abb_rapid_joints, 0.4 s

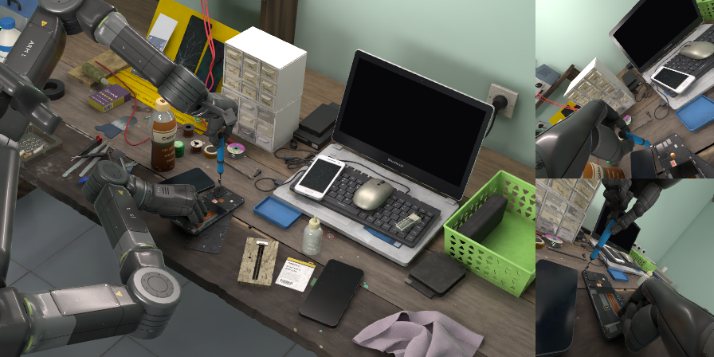R joints 84 -20 -91 88 8 -105 96, 472 230 18, 42 7 -91, 91 -2 42, 0, tips 21 44 80, 17 48 125, 6 43 74, -10 40 66, -22 38 60. L joints -25 130 43 114 73 -83 100, 536 346 139, 3 10 -99, -70 -70 -9, 3, tips 16 -33 124, 16 -58 125, 7 -45 62, -10 -43 56, -22 -42 51. Torso joints 130. Camera 329 -1141 1264, 16 76 -63, 99 -15 7
T_ROB_R: MoveAbsJ [83.6,-19.9,-90.6,87.6,7.7,-104.7,96.3], vmax, fine, tool0;
T_ROB_R: g_MoveTo 0.0;
T_ROB_R: Set_thumb [21.3,43.9,80.3];
T_ROB_R: Set_index [17.1,48.2,124.6];
T_ROB_R: Set_middle [5.9,43.5,74.2];
T_ROB_R: Set_ring [-9.8,39.8,66.3];
T_ROB_R: Set_little [-22.5,38.4,60.2];
T_ROB_L: MoveAbsJ [-25.5,129.6,43.2,114.2,73.2,-83.0,100.3], vmax, fine, tool0;
T_ROB_L: g_MoveTo 3.1;
T_ROB_L: Set_thumb [15.9,-33.4,124.0];
T_ROB_L: Set_index [16.5,-57.6,125.5];
T_ROB_L: Set_middle [6.5,-45.3,62.4];
T_ROB_L: Set_ring [-10.4,-43.3,55.7];
T_ROB_L: Set_little [-22.1,-42.1,50.7];
Set_torso [129.7];

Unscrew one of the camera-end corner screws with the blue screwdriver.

T_ROB_R: MoveAbsJ [83.6,-20.0,-90.7,87.5,7.7,-104.7,96.3], vmax, fine, tool0;
T_ROB_R: Set_thumb [21.0,44.1,80.0];
T_ROB_R: Set_index [17.1,47.2,124.7];
T_ROB_R: Set_middle [6.3,43.5,74.0];
T_ROB_R: Set_ring [-9.8,39.8,66.2];
T_ROB_R: Set_little [-22.4,38.4,60.7];
T_ROB_L: MoveAbsJ [-34.5,146.1,44.1,92.8,94.8,-103.1,131.9], vmax, fine, tool0;
T_ROB_L: g_MoveTo 0.0;
T_ROB_L: Set_thumb [18.0,-46.6,119.9];
T_ROB_L: Set_index [18.3,-44.5,120.6];
T_ROB_L: Set_middle [6.5,-44.6,63.2];
T_ROB_L: Set_ring [-10.6,-43.6,55.4];
T_ROB_L: Set_little [-21.7,-42.1,50.7];
